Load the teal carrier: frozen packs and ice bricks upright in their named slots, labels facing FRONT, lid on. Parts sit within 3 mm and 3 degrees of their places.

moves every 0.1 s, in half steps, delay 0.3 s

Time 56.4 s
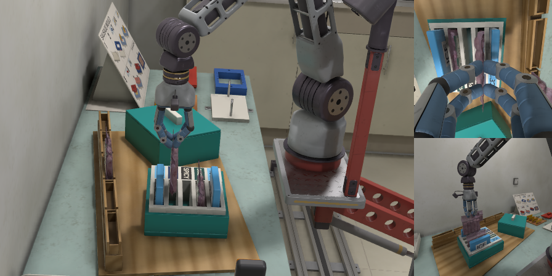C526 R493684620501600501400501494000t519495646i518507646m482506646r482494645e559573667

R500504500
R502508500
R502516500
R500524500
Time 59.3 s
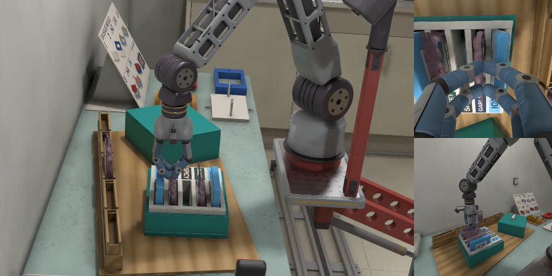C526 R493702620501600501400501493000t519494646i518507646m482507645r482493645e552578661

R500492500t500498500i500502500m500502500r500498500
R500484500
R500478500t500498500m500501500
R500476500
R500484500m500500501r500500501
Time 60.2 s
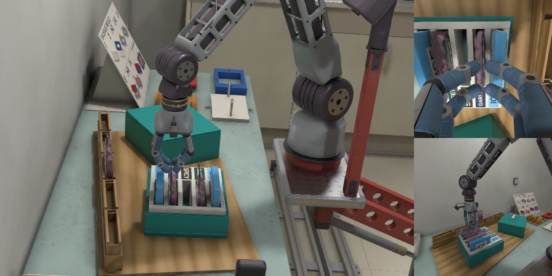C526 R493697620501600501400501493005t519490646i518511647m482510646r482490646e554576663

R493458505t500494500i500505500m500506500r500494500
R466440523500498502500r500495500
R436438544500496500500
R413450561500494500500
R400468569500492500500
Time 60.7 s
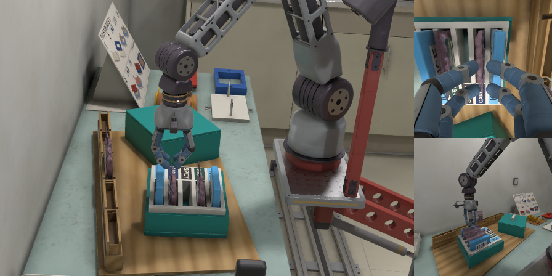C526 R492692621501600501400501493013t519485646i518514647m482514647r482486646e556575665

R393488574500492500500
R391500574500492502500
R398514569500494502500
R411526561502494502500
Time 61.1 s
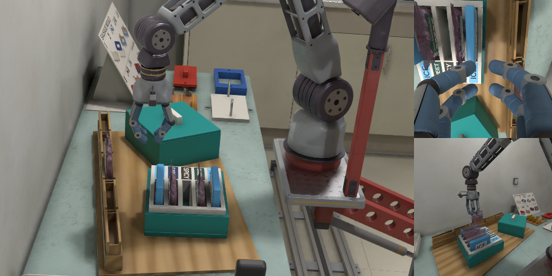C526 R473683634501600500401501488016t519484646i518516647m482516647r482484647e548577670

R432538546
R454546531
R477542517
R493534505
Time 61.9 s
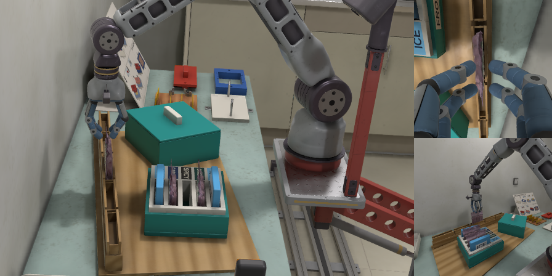C526 R449695650500600501401500484016t519484646i518516647m482516647r482484647e530587672

Rt500501500i500498500m500498500r500502500
Rt500504500i500495500m500495500r500505500
hold
Rt500504501i500495500m500495500r500505500
Rt500504501i500495500m500495500r500505500
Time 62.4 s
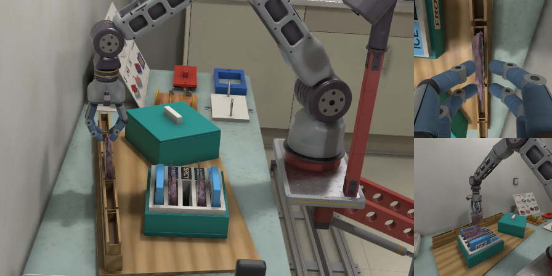C526 R449695650500600500401500483013t519485646i518514647m482515647r482486647e530587672

Rt500504500i500495500m500495500r500505500
Rt500506500i500495500m500495500r500505500
Rt500502499i500499499m500499499r500501499
Rt500505497i500493496m500493496r500507496
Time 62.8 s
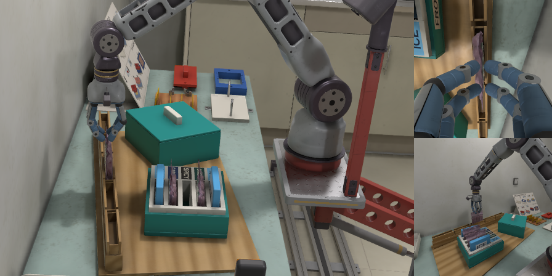C526 R449695650500600500401500483002t519490647i518508647m482509647r482491647e530587672

R500500500t500510494i500484491m500484491r500516491
Rt500515492i500478488m500478488r500522488
Rt500514493
hold
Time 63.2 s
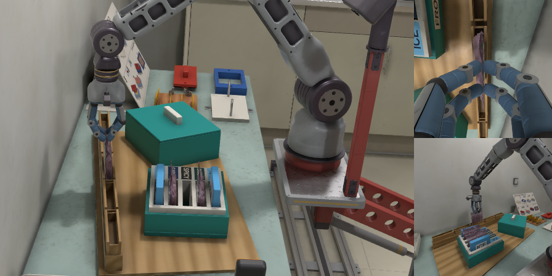C526 R449695650500600501401500483000t519493646i518506646m482507646r482493646e530587672

R500496500
R500480500
R500456500
R502424498
R507398495500502500500
R527388484500504500500
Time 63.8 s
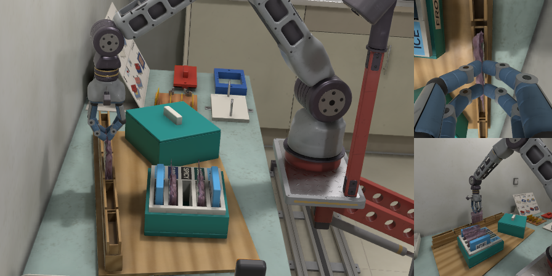C526 R449692650500600500401500483000t519494645i518506645m482506645r482494645e532586673

R549394473500506500500
R573414459500506500500
R591434448500506498500
R603456441500506498500
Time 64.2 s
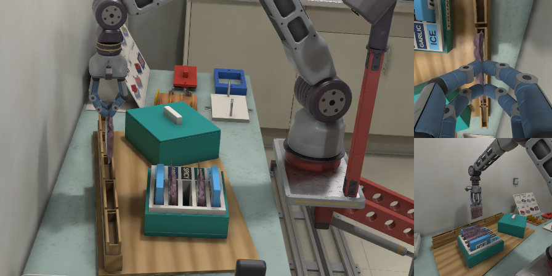C526 R453672648500600500401500485000t519494645i518506645m482506645r482494645e542579674

R607472440500506498500
R609492438500506498500
R609506438500506498500
R605526440500506498500
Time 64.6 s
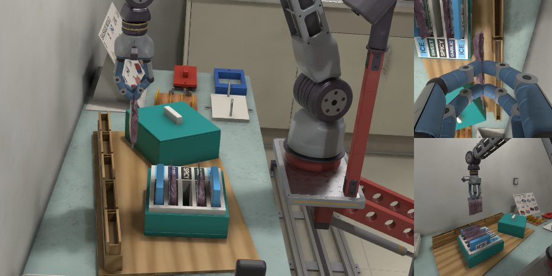C526 R472659637499600501401500489000t519494645i518506645m482506645r482494645e558572674

R596546444500506498500
R569570458498506500500
R542584476
R518582491
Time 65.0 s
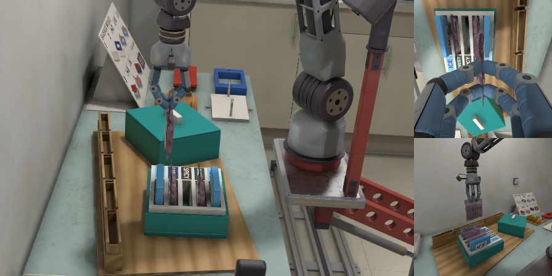C526 R494662625500600501400500493000t519494645i518506645m482506645r482494645e569569674

R507570497500500498500
R500552500
R500534500
R500516500
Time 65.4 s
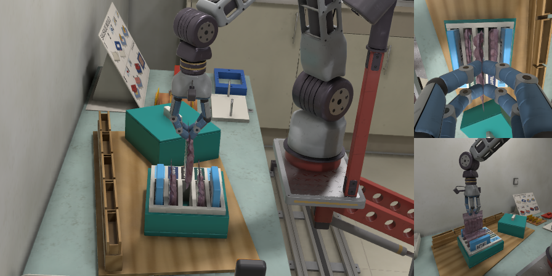C526 R502678620500600501400500496000t519494645i518506645m482506645r482494645e567570670

hold
hold
hold
R498502502
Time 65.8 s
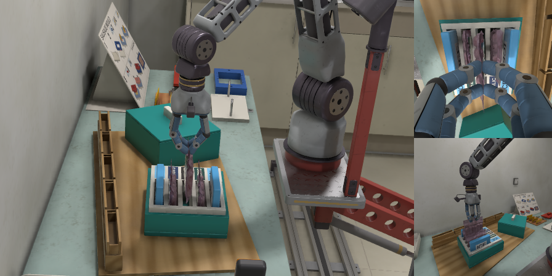C526 R502685620501600501400501496000t519494645i518506645m482506645r482494645e565571669

R498506502
R500514500
R502524500
R500538500
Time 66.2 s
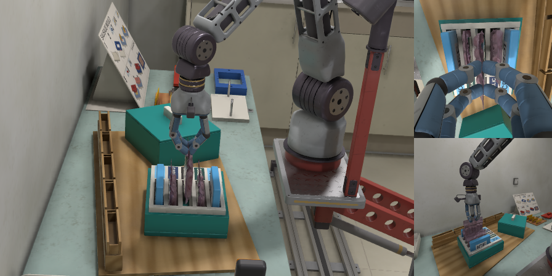C526 R502685620501600501400501495000t519494645i518506645m482506645r482494645e565571669

R500546500
R500550500
R500548500
R500538500
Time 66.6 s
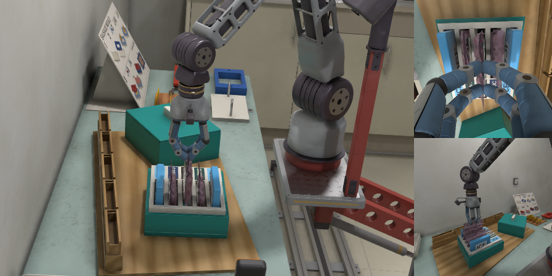C526 R502691620501600501400501495000t519494645i518506645m482506645r482494645e562573666

R500526500
R500516500
R500510500
hold
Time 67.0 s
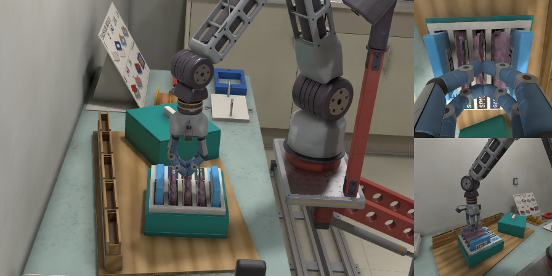C526 R502700620501600501400501495000t519494645i518506645m482506645r482494645e558575663

hold
hold
R500502500t500507496i500490495m500490495r500511495
Rt500501500i500499500m500499500r500501500
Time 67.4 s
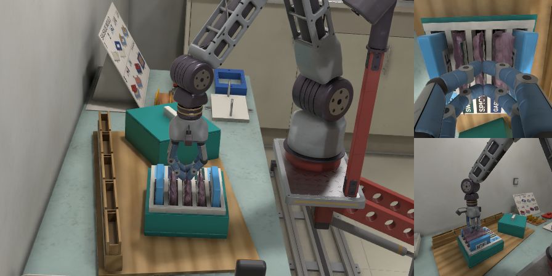C526 R502702620501600501400501495000t519494645i518506645m482506645r482494645e557575663

Rt500499500i500501500m500501500r500499500
hold
R500502500500502500500t500499499r500500499
R500500500
R500492500
R500484500t500501500
R500476500
R500474500r500501500
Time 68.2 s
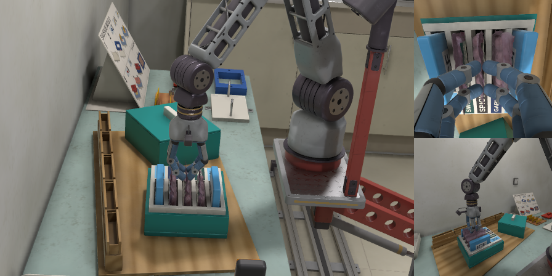C526 R502702620501600501400501496000t519491645i518507646m482508646r482492646e557575663

R500482500
hold
hold
R500502500500498502500t500501500
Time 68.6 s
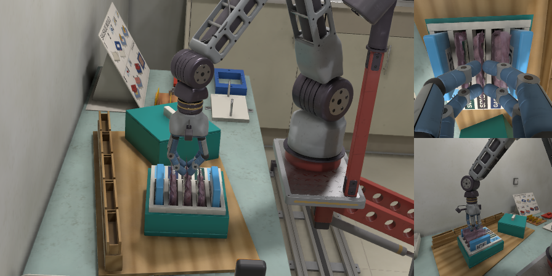C526 R502698620501600501400501496000t519491646i518507646m482508646r482491646e559574664

R498506500498496502500i500500499r500502499
R498510500
R500516500m500499499
R500514500
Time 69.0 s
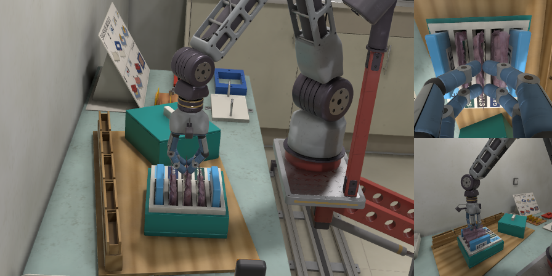C526 R502698620500600500400500495000t519491646i518508646m482508646r482491646e559574664

R500510500i500499500
R500506500i500498500
Rr500502499
hold
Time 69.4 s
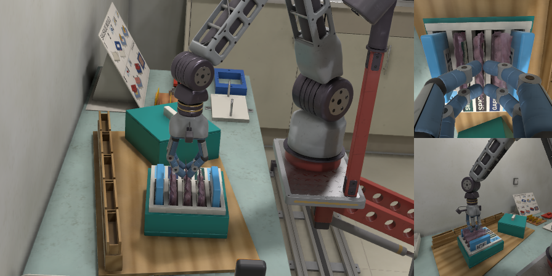C526 R502701620500600500400500495000t519492646i518508645m482508645r482492646e558574663

hold
Rt500502499i500496499m500497499r500504499
Rt500507497i500491496m500491496r500509496
Rt500510495i500486493m500486493r500514493
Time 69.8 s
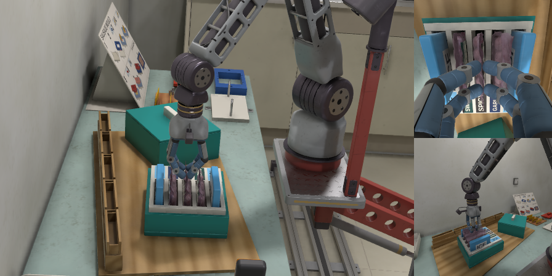C526 R502701620500600500400500495000t519492646i518508646m482508645r482492645e558575663

Rr500513494
Rm500487494
Rt500508496
hold
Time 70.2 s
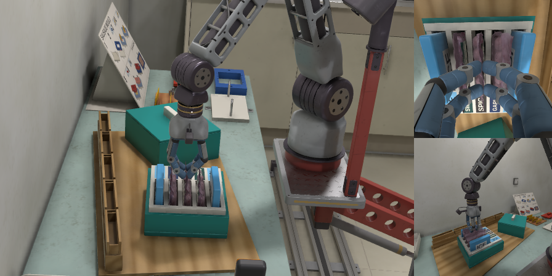C526 R502701620500600500400500495000t519493645i518506645m482506645r482494645e558575663

R500500500
hold
R500500498
hold
R501500496
R501500496
R499500496
hold
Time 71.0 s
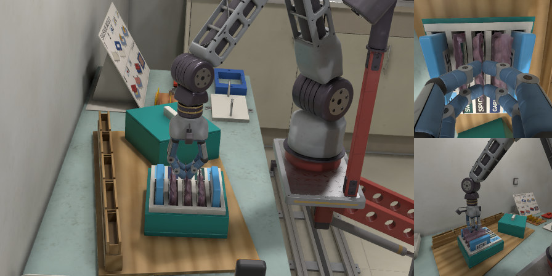C526 R502701620500600500400500495000t519493645i518506645m482506645r482494645e558575663

hold
hold
Rt500504498i500494497m500494497r500507497
Rt500501500i500499500m500499500r500501500
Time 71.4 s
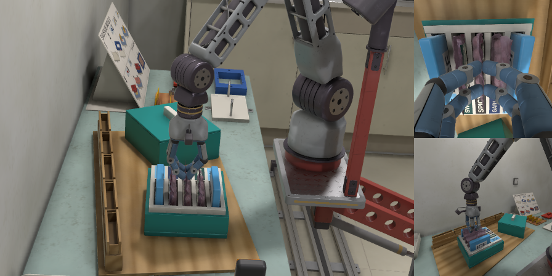C526 R502701619500600500400500495000t519493645i518506645m482506645r482493645e557575663

Rt500499500i500501500m500501500r500499500
hold
Rt500501499i500499499m500499499r500501499
R502498500
R502490500
R500482500
R498476500i500498500m500498500
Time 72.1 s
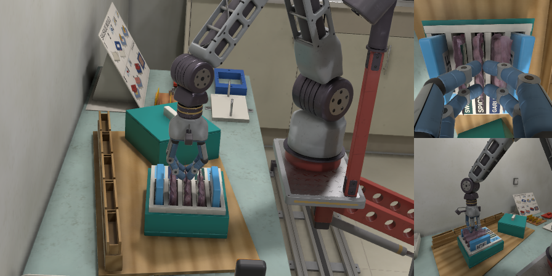C526 R502701619500600500400500495000t519492645i518508645m482508645r482492645e558575663

R500476500r500502500
R500482500m500498499r500502499
Rt500502500i500497499m500498499r500503499
hold
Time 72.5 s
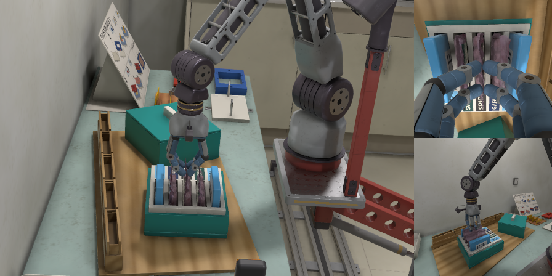C526 R502698619500600500400500495000t519492645i518508646m482508645r482492645e560574664

Rm500498499
R500498500t500501499i500499499m500499499r500502499
R499484506t500497499i500503499m500503499r500498499
R499468520500498500500t500491500i500509499m500509500r500491500
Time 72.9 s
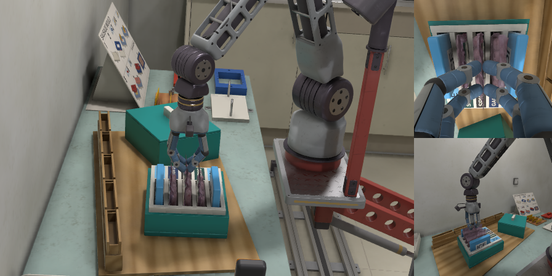C526 R502696619500600500400500495000t519492646i518507646m482507645r482492645e560573665

R493466558500494500500t500485500i500515499m500515500r500485500
R489476595500488500500t500485501i500516501m500516501r500484501
R485486621500484500500i500511502m500511502
R485490629500482500500t500496501r500494501
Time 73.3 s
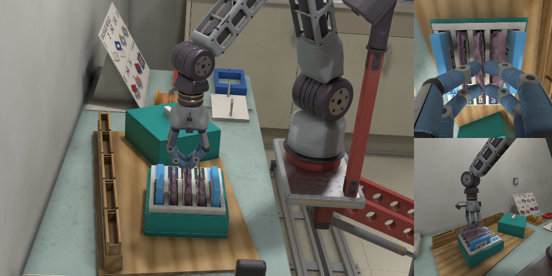C526 R501692622500600500400500493010t519486645i518512645m482512645r482488645e563572669

R485494631502480500500
R485496631502478500500
R483498631502478500500i500501500
R483500631502480500500
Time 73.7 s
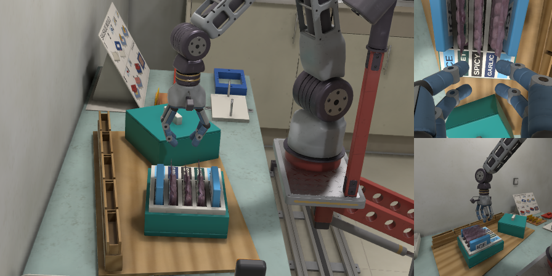C526 R498689647500600499402500482035t519474646i518525646m482526647r482475646e568569680

R485502631502480500500
R485504631502480500500
R483506631502480500500
R483508629502480500500
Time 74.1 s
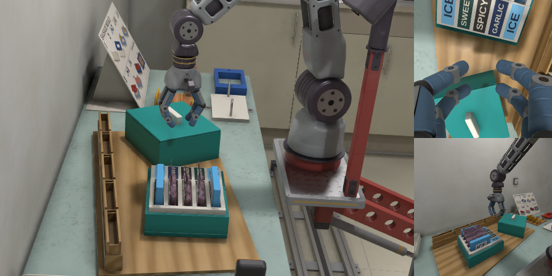C526 R495689674500600499405500468036t519474647i518526647m482526647r482474646e570568687

R484510623502482500500
R486514613502484500500
R487518593502488500500
R491524571
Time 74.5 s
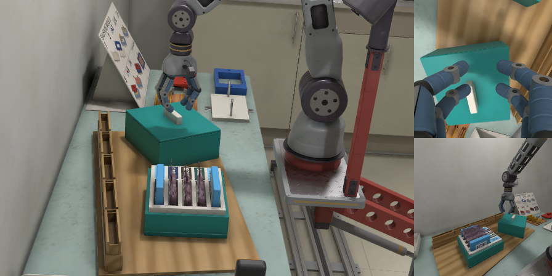C526 R492690701500600499411499455036t519474647i518526647m482526647r482474646e566569693

R494528539
R498528514
R500518500
R498506500502500500500
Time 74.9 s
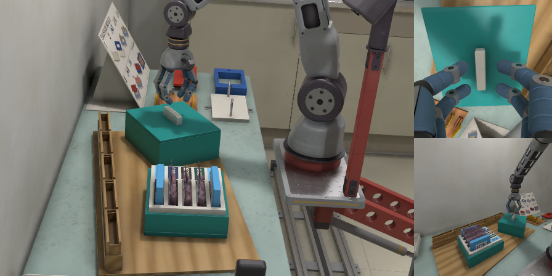C526 R490694718500600499414499449036t519474647i518526647m482526647r482474646e560571699

hold
hold
R500510500
R500524500
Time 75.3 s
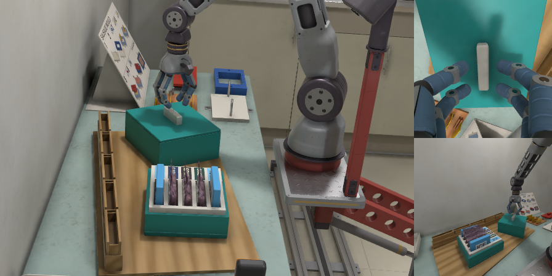C526 R490697719500600500414500449036t519474647i518526647m482526647r482474646e558571699

R500540502
R498548502
R498544502
R500530500
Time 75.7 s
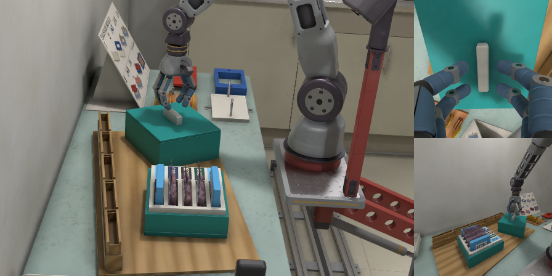C526 R490700719500600500414500449036t519474647i518526647m482526647r482474646e555573700

R500514500
R500506500
hold
hold
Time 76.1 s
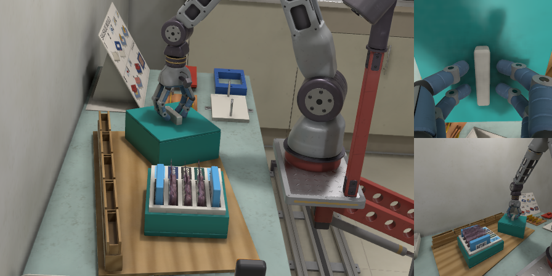C526 R490708719500600500414500449036t519474647i518526647m482526647r482474646e551575702

Rt500502500i500498500m500498500r500501500
Rt500505500i500495500m500495500r500504500
Rt500505500m500495500
Rt500505500i500495500m500495500r500504500
Rt500505500i500495500m500495500r500504500
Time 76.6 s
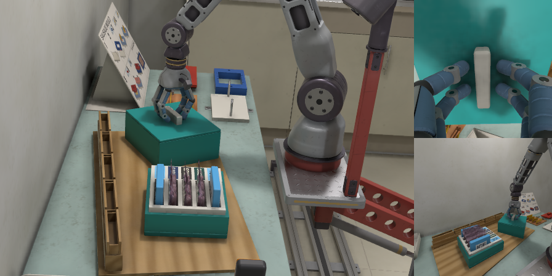C526 R490708719500600500414500449032t519476647i518524646m482524647r482475646e551575702

Rt500505500i500495500m500495500r500504500
Rt500505500i500495500m500495500r500504500
Rt500505500i500495500m500495500r500504500
Rt500500499i500495500m500498500r500504500
